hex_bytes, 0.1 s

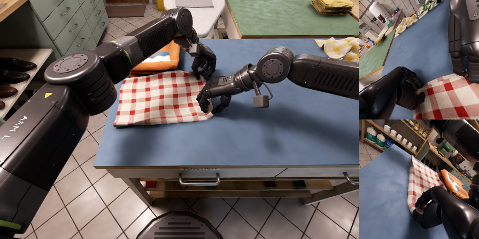R 100 432 346, -7 100 2, -96 -7 28, 13, tips 16 36 123, 21 62 125, 4 65 125, -13 61 121, -28 63 109. L 82 432 509, -6 100 -2, -95 -7 -31, 15, tips 16 -35 122, 21 -64 124, 4 -66 125, -12 -63 122, -28 -65 109. Base. Head 0 49. Camera 1307, 0 81 58, 100 0 0

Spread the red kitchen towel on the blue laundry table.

7F5809800800800800F298008008008007EB8028008008007FF7E780080080080080080F801800800800EFE800800800800800800800800800800800800800800800800800800800800
